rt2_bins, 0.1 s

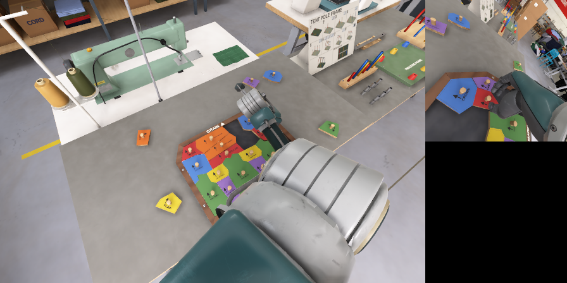R 276 -513 72, 0 0 -100, -31 -95 0, 22, tips 15 28 124, 24 66 126, 6 65 125, -10 41 62, -22 40 56. Base. Head -44 59. Camera 99 -52 697, 37 -35 -86, -70 -72 0

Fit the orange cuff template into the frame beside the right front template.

0 137 138 130 128 128 142 197 128 128 128 128 128 128 128 128 128 128 128 128 128 128 128 128 128 128 128 128
